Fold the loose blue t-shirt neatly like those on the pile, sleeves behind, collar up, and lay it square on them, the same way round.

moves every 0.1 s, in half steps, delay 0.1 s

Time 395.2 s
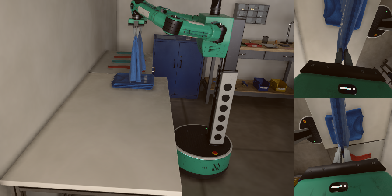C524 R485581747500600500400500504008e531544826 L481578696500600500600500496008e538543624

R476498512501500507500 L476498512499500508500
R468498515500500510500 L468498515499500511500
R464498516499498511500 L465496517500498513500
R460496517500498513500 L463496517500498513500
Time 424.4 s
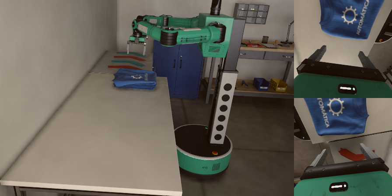C524 R485613781495600500400495502109e543563856 L481610707495600500600505498110e534562628

hold
hold
R494508505 L495508497
R483522508500500500495 L484520492500500500495
R476534512500500497500 L474532487
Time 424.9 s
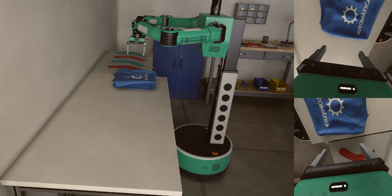C524 R483615782495600500400495502106e543564856 L480612706495600500600505498109e534563629

R470540514500502497493e492514486 L470540485499502498492
R466546515e492516483 L466548483e493520513
R464554516500500500495e491524482 L465552482500500497495e496518514
R466560515499500498500e491528479 L464556480
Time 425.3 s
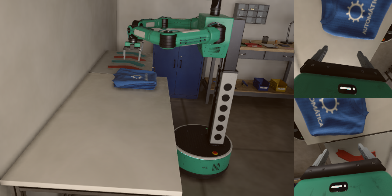C524 R476626785497600500400497502094e542568853 L472622703497600500600503498096e533567631

R466568515500502497495 L465566482499502498495
R467570513 L466568483
R472574512499500498495 L472572484502500499495
R478576510499500498500 L476574486500500497500
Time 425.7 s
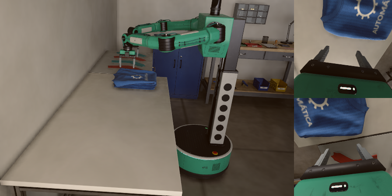C524 R468642788499600500400499503084e540576848 L464638699499600500600501497086e532574634

R483576508 L481574489
R487576506500502500500 L487574490
R491574505e494532467 L489572493e496532524
R491570502 L492570493e495532529
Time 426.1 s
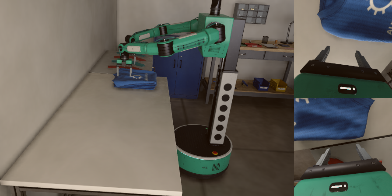C524 R465659790500600500400500504084e539584843 L460655697500600500600500497086e531582639

R493568503 L494566492e498532527
R497562502 L496560495
R498554501 L498552497
R500544500 L500540500
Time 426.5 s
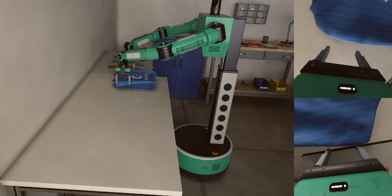C524 R463674790500600500400500504084e539590838 L458669695500600500600500497086e532588643

R500532497 L503530500
R502516493 L502518506
R501504489 L502508512
R503498485 L502500516
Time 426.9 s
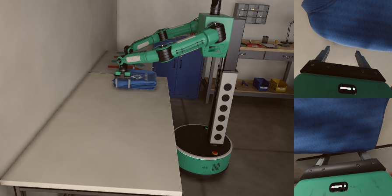C524 R463678789500600500400500504084e539593835 L458674697500600500600500497086e532591646

R503496485 L502496516
R502490486 L502492516
R500482487 L502486516
R501478489 L505484516
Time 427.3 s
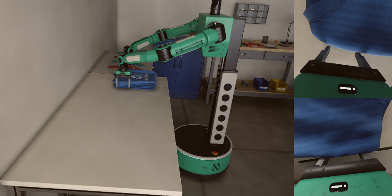C524 R463677786500600500400500504084e538593834 L458673700500600500600500497086e531591648

R504478489 L504484515
R503478490 L502484516
R503480490 L502484516
R503486488 L504488515
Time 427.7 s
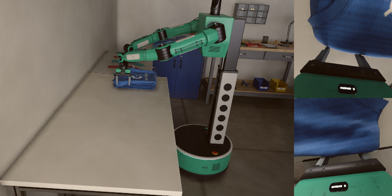C524 R463673783500600500400500504084e538591834 L458670704500600500600500497086e530590649

R503492488 L504492515
R502496486 L502496516
R502498483 L502498516
R502498480 L502498516
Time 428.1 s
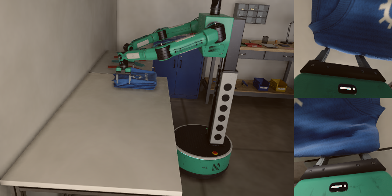C524 R463672781500600500400500504084e537591832 L458669707500600499600500497086e530590651

R502500480 L502498516
R501500489 L503500510
hold
hold
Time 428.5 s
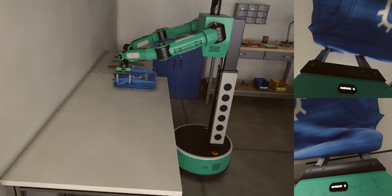C524 R463672778499600500400499504084e537591830 L458669709500600500600500497086e529590652

hold
R504498505 L503494500e497492505
R503496510e497494500 L503488498
R502492519 L502482493
R503486523 L503480488
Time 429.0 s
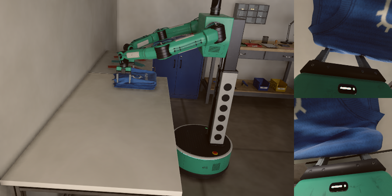C524 R463672779499600500400500504084e537590832 L459668709500600500600500497086e529588651

R506480523 L502476480
R506472523 L503470478
R509460524 L506460475
R513448520500500500504 L511452476500500500503
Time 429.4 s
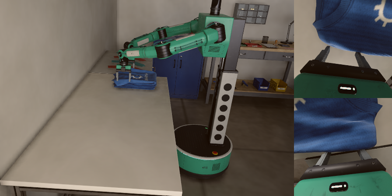C524 R463667785500600500400500504084e538587838 L459662704500600500600500497086e530585646

R518438513 L519444482
R525432503498500501504 L525438493503500500504
R533426497497500502500e506466533 L531430501504500502500
R537420496497500502504 L539424504502500503504e507466467
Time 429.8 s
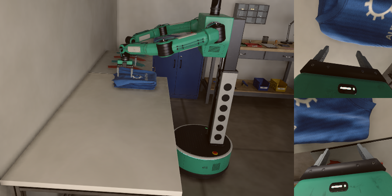C524 R468653786499600499400499504092e540580846 L463650701499600501600501497093e532579637

R541418493498500501500 L543420506502500503500e508462468
R542416492498500501505 L545420505503500500505
R541418490498498501500 L542422505501500502500
R539422492500498503504 L539424507501500502504
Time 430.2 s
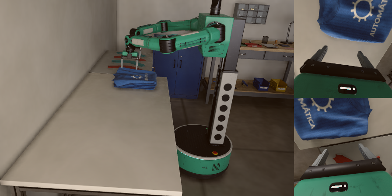C524 R476635785497600497400497504101e543572854 L472633702497600503600503497102e534571629

R534424491501498502500 L534424511498498501500
R531428488503498500504 L531426516496498501505
R530430486504498502500 L529428518e492464509
R527438489504498502500 L525436516497498500500e493464508
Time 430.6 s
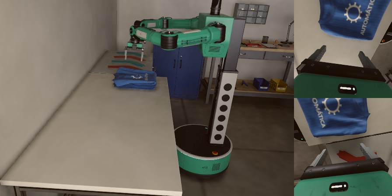C524 R483619782495600499400495502109e543566856 L479616705495600501600505498110e534564628

R518462493e495478494 L517460509
R506486498 Le495498509
hold
hold
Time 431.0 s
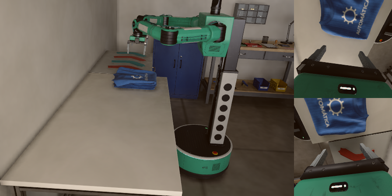C524 R485613781494600500400494501109e543563856 L482610707495600500600505499110e534562628

hold
hold
hold
hold
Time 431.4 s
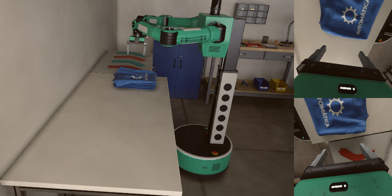C524 R485613781494600500400494501109e543563856 L481610707495600500600505499110e534561628

hold
hold
hold
hold
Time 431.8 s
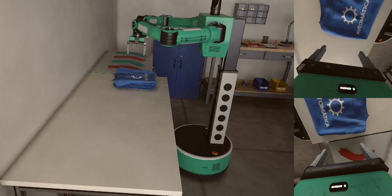C524 R485613781495600500400495501109e543563856 L481610707495600500600505499110e534561628

hold
hold
hold
hold
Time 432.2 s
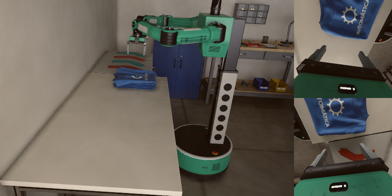C524 R485613781495600500400495501109e543563856 L481610707495600500600505499110e534561628

done
